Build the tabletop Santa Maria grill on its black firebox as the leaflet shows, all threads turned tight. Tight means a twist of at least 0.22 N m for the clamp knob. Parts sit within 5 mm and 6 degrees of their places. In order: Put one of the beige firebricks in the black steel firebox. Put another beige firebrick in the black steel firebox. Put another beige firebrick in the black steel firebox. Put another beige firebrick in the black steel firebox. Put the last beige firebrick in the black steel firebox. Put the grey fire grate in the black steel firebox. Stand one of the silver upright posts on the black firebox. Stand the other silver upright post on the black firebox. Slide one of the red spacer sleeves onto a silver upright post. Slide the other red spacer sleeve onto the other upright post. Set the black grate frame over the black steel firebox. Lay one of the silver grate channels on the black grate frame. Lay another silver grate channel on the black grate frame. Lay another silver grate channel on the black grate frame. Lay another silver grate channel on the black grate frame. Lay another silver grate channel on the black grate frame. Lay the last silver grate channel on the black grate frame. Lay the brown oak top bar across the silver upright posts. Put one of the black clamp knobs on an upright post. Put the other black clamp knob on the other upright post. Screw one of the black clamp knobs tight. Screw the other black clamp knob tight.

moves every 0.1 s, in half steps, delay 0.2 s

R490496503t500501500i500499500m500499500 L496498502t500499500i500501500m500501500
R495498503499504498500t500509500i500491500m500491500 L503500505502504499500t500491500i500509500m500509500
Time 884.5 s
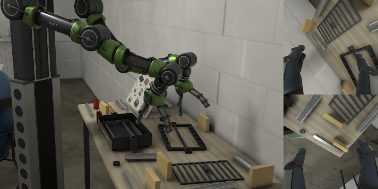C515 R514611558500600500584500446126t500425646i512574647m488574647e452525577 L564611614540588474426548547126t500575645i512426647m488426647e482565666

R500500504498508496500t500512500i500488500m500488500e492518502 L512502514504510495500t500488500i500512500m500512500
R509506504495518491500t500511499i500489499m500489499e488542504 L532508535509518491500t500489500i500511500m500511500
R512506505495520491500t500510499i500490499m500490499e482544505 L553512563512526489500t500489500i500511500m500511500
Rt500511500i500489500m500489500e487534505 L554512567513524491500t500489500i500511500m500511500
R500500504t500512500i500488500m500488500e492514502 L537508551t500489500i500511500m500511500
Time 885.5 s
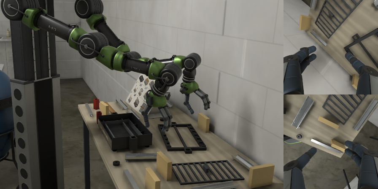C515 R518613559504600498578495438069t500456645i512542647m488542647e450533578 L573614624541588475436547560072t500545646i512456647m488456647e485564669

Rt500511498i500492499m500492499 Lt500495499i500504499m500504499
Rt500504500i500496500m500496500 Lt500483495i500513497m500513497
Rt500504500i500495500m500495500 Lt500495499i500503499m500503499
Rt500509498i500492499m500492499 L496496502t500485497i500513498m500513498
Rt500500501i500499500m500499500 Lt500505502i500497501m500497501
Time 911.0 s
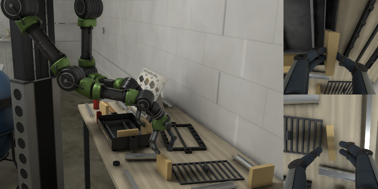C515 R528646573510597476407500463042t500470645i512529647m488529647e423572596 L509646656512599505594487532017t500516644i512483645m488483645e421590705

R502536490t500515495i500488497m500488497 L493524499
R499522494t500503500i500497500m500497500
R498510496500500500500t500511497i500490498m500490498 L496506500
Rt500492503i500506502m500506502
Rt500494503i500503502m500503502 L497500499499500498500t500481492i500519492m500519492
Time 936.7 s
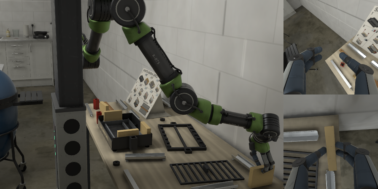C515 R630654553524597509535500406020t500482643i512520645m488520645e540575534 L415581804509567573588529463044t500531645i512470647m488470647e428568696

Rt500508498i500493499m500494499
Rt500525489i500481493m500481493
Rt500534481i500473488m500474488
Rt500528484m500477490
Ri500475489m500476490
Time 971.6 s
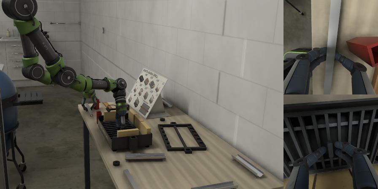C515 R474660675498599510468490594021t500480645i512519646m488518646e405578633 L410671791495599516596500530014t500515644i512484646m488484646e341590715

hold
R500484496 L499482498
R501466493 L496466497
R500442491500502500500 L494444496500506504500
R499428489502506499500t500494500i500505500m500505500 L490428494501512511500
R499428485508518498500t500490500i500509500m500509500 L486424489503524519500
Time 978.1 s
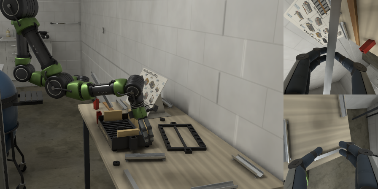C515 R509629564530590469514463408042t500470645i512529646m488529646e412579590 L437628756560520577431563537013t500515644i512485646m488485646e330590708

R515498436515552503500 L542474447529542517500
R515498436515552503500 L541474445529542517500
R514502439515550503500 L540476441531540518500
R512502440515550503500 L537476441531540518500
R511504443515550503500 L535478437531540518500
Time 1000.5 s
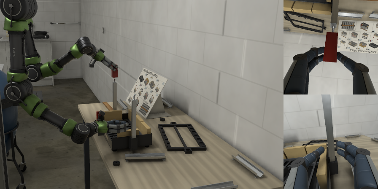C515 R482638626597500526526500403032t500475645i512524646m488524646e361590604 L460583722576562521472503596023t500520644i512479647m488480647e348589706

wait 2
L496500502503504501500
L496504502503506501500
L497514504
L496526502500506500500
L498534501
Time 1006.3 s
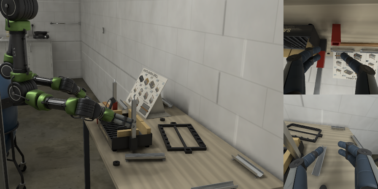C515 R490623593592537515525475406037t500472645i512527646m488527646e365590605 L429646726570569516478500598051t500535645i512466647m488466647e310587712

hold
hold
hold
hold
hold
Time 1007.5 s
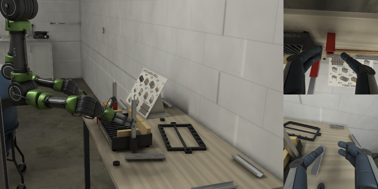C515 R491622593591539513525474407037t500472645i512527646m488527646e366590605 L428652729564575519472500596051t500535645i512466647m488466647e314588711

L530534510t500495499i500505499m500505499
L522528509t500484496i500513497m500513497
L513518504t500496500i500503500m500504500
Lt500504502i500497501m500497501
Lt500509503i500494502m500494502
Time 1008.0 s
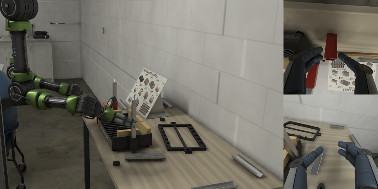C515 R491622593591539513525474407037t500472645i512527646m488527646e366590605 L434659730564575519472500596033t500525644i512475645m488475645e322590709

Lt500499501i500503501m500503501
Lt500495500i500504500m500505500
Li500505500m500506500
Lt500495500i500505500m500506500
Lt500495500i500505500
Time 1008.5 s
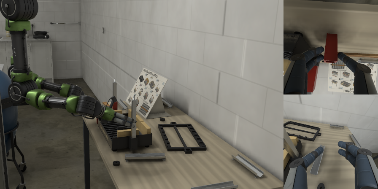C515 R491622593591539513525474407037t500472645i512527646m488527646e366590605 L435660731564575519472500596032t500525646i512475647m488476647e323590709

Lt500494498i500504499m500505498
Lt500481492i500514495m500515494
Lt500471485i500522491m500523490
Li500522491
Lt500472486i500524490m500525490
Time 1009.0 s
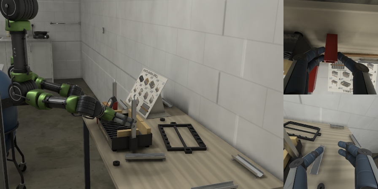C515 R491622593591539513525474407037t500472645i512527646m488527646e366590605 L435660731564575519472500596025t500521645i512479647m488479647e323590709

Lt500471485i500526489m500527488
Lt500470484i500527488
Lm500528488
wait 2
L498484501
L498464501500502500500
L499432498500508500500
L504404494501516502500
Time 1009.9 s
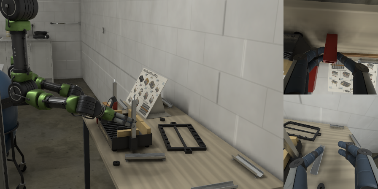C515 R491622593591539513525474407037t500472645i512527646m488527646e366590605 L435660731564575519472500596023t500520644i512479646m488479647e323590709

L512382480502528504500
L522372464502538504500
L538374442502546504500
L548384423504548503500
L558398407504546503500
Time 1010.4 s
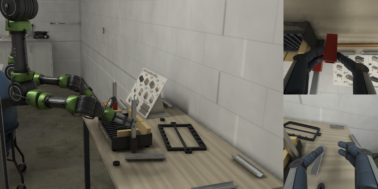C515 R491622593591539513525474407037t500472645i512527646m488527646e366590605 L437643728564576512483499599023t500520644i512479646m488479647e318589709

L564410397504544503500
L567420389501544502500
L569424386501544502500
L568428382501544502500
L565428381500546500500
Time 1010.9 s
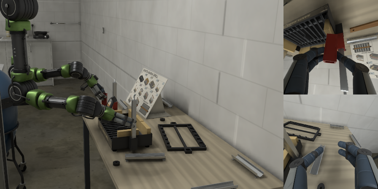C515 R491622593591539513525474407037t500472645i512527646m488527646e366590605 L448624711563577494513497599023t500520644i512479646m488479647e325590710

L565430381500548500500
L565430381498550501500
L565430381497552499500
L563430382497552499500
L562432380496554500500
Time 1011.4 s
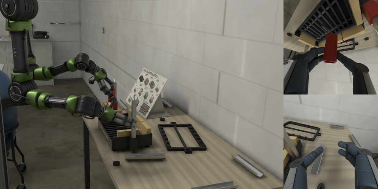C515 R491622593591539513525474407037t500472645i512527646m488527646e366590605 L461611688558578476542497591023t500519644i512479646m488479647e340590707

L562432380496554500500
L565432381496552500500
L567432380496552500500
L568434379494550501500
L569436381494550501500
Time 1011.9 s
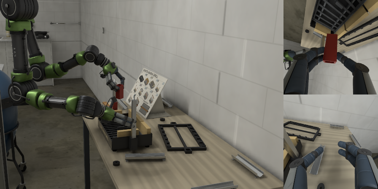C515 R491622592591539513525474407037t500472645i512527646m488527646e366590605 L474598665545577456571499571023t500519644i512479646m488479647e359587701

L569440384492548502500
L567444389492546502500
L555454406494540501500
L542466429494532501500
L527478452496522500500t500471485i500527487m500528487
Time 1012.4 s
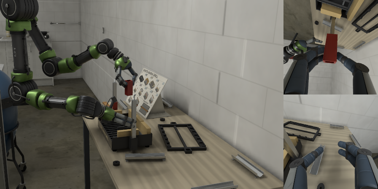C515 R491622592591539513525474407037t500472645i512527646m488527646e365590605 L487587641527576441590502544023t500519644i512479646m488479647e380577692

L516488474497516499500
L505494488
hold
hold
hold
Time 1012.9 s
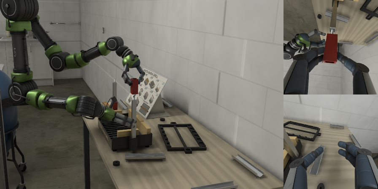C515 R491622592591539513525474407037t500472645i512527646m488527646e365590605 L493583631516575435596504528023t500520644i512479646m488480646e390570689

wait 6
L496498505
hold
hold
L496496502
hold
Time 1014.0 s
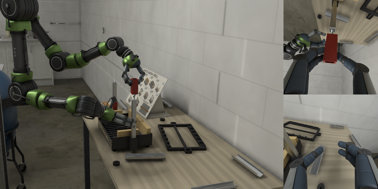C515 R491622592591539513525474407037t500472645i512527646m488527646e365590605 L493583631516574435596503528023t500520644i512479646m488480646e390570689

hold
L495508498
L495518498
L495532498
L496540500498500501500
L496542500
L496538502
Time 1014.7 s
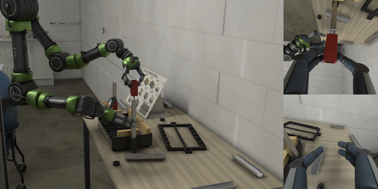C515 R491622592591539513525474407037t500472645i512527646m488527646e365590605 L493586630516574435596503528023t500520644i512479646m488480646e389570689

L498530501
L496524502
L496516502
hold
hold
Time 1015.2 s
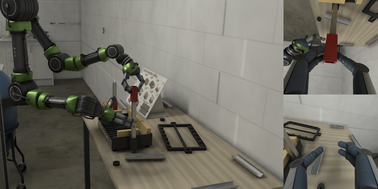C515 R491622592591539513525474407037t500472645i512527646m488527646e365590605 L493593630516574435596504528023t500520644i512479646m488480646e388572690

hold
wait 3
L497526499
L497554499
L496582500
L496594502t500471486i500527487m500528486
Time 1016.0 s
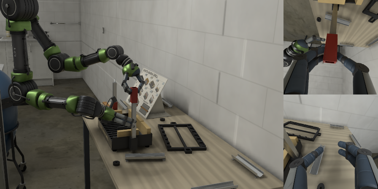C515 R491622592591539513525474407037t500472645i512527646m488527646e365590605 L493594630516574435596504528023t500520644i512479646m488480646e387572690

L495600503
L496602502
L496602502
L496604502
L495602503
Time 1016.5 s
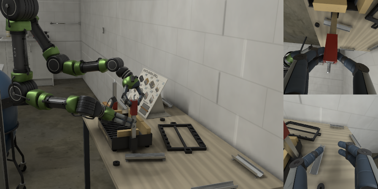C515 R491622592591539513525474407037t500472645i512527646m488527646e365590605 L493612630516574435596504528023t500520644i512479646m488480646e385573690

L495602503
L495592503
L496582502
L496560502
L496542500502500499500t500477490i500521491m500522491
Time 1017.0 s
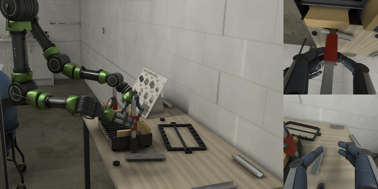C515 R491622592591539513525474407037t500472645i512527646m488527646e365590605 L493632630516574435596504528023t500520644i512480646m488480646e387572690

L496522500t500492498i500507498m500508498
Lt500501500i500499500m500499500
Lt500502500i500498500m500498500
Lt500503500i500497500m500497500
Lt500503500i500496500m500497500
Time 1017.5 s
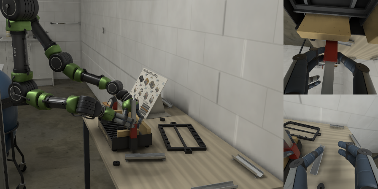C515 R491622592591539513525474407037t500472645i512527646m488527646e365590605 L493640630516574435596503528026t500522645i512479646m488479646e389570689

Lt500506500i500495500m500494500
Li500496500
Li500497500
hold
L497496504
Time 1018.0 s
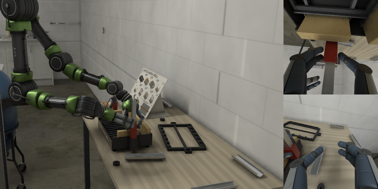C515 R491622592591539513525474407037t500472645i512527646m488527646e365590605 L493641630516574435596504528038t500528645i512473646m488473646e389570689

L496490509t500501500
L493480517t500501501
L489464531
L487450545
L484442560501496502500
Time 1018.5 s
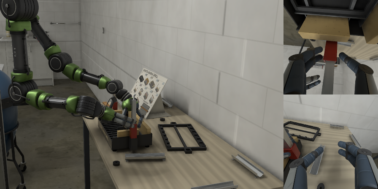C515 R491622592591539513525474407037t500472645i512527646m488527646e365590605 L492640631516575435596504528042t500530645i512471646m488471646e388571689

L484442574505490504500t500499500
L482458592510482511500t500493498i500504499m500505499
L484480609513474516500t500498500i500502500m500502500
L487500615515470517500t500492498i500506499m500506499
L490512604515470517500t500502501i500500501m500499501
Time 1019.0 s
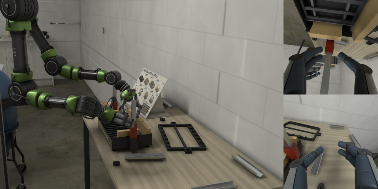C515 R491622592591539513525474407037t500472645i512527646m488527646e365590605 L490630644517577438594505533037t500527645i512473646m488473646e381577695

L493514578512476514500t500502501
L496512549510482511500
L498506526m500499500
Li500499500
hold
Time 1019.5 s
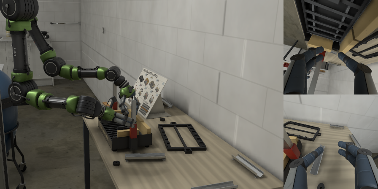C515 R491622593591539513525474407037t500472645i512527646m488527646e366590605 L488632661519583448586511549037t500528646i512474647m488473647e378579699

hold
hold
B502499500
B507494500
B515488500
B524481501
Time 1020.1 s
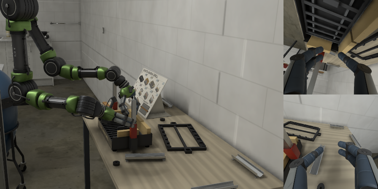C515 R491622592591539513525474407037t500472645i512527646m488527646e366590605 L489633661519584449586511550037t500528646i512473647m488473647e378579699

B532475501
B539469500
B544465500
B549461501
B552459501
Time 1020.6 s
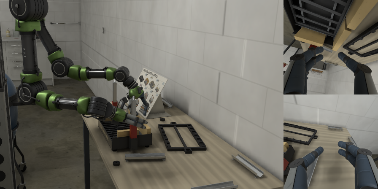C515 R506622587591539513525474407037t500472645i512527646m488527646e381590599 L504632656519584449586511550037t500528646i512473647m488473647e394579693

B555457501
B556456501
B556455501
B555456500
B552458500
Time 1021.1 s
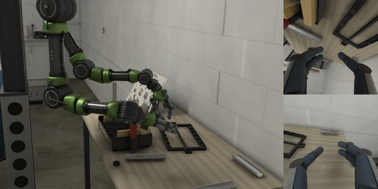C515 R539622576591539514525474407037t500472645i512527646m488527646e414590587 L537633645519584449585511551037t500528646i512473647m488473647e426579681

B548462501
B543466501
B538471501
B531476500
B523482500
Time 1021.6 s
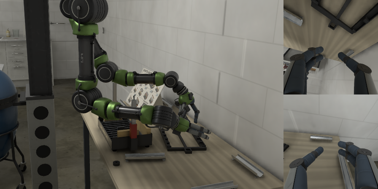C515 R571623564591540514525474407037t500472645i512527646m488527646e445590576 L568633633519584449585511551037t500528646i512473647m488473647e457579670

B514488500
B506494500
hold
hold
hold
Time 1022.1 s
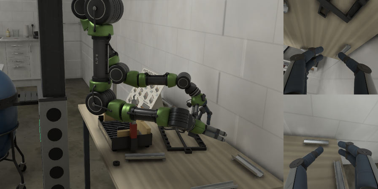C515 R584623560591540514526474407037t500472645i512527646m488527646e458590572 L581633629519584449585511551037t500528646i512473647m488473647e470579666

hold
hold
hold
hold
hold
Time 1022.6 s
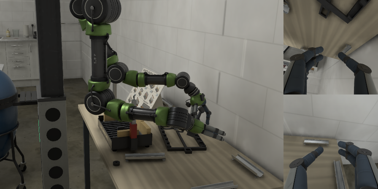C515 R583622560591539514525474407037t500472645i512527646m488527646e458590571 L581633629519584449585511551037t500528646i512473647m488473647e470579665

hold
hold
hold
hold
R497500508501502506500 L495504521502494504500
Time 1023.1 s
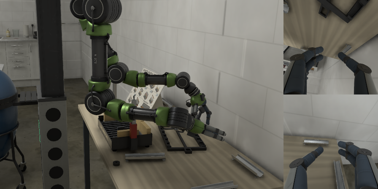C515 R583622560591539514525474407037t500472645i512527646m488527646e458590571 L580633629519584449585511551037t500528646i512473647m488473647e470579665

R496502518501504515500 L488510542504488507500
R493510544501506529500 L480520575509478513500
R492522572502508539500 L474526603512470519500
R491536601504510547500 L469532624515464521500
R494546620503512550500 L465534633515462521500
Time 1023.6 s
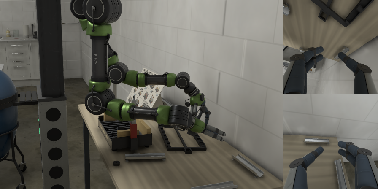C515 R583623562588545513526476406037t500472645i512527646m488527646e458590571 L580634633519585451582513555037t500528646i512473647m488473647e469580666

R496552632504512552500 L461534635517460520500
R498554640504512552500 L458534634517460520500
R500554644504512552500 L456536633518458518500
R504554644504512552500 L456536633518458518500
R502554645504512552500 L453536632518458518500
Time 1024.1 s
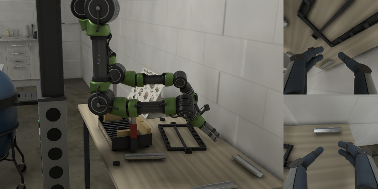C515 R582632583570571508525486404037t500472645i512527646m488527646e461590570 L574641658517592465564517575037t500528646i512473647m488473647e466581671

R501554646504512552500 L450536631518458518500
R496556646504512552500 L447538628517458516500
R490558642504512552500 L444538628519458515500
R483560637504512552500 L440538623519458515500
R479564625504512552500 L436538621520456517500
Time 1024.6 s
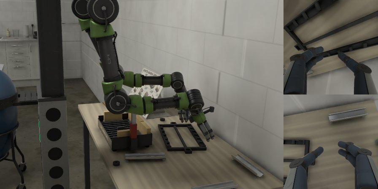C515 R582644611543590505519496402037t500472645i512527646m488527646e477589573 L565648683514597480539513591037t500528646i512473647m488473647e464583676

R481564602502510548500 L430540617520456517500
R483560576503510546500 L426540610520456517500
R489548548502506535500 L425538599519460515500
R493536526502506526500 L429532586518464513500
R495520512 L441524564514472511500
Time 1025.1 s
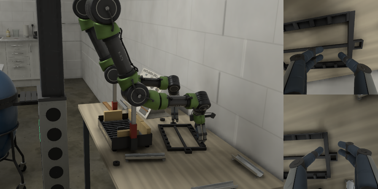C515 R579657634511599504512503401037t500472645i512527646m488527646e496583583 L553656707507600495511504599037t500528646i512473647m488473647e462583680

L455518543511478508500
L472510524
hold
L493500504
R499500498
